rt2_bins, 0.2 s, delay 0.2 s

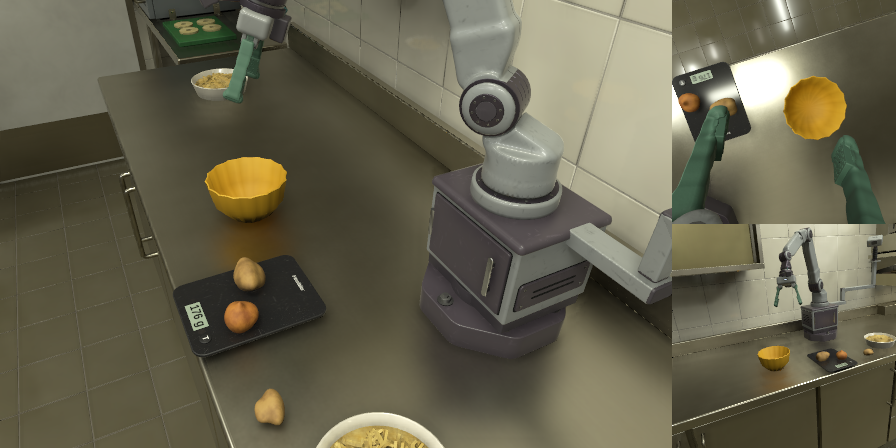R 283 -346 316, 30 -15 -94, -53 -85 -4, 100. Camera 519 482 643, -35 -73 -58, -90 44 0

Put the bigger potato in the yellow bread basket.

0 132 138 111 128 114 148 0
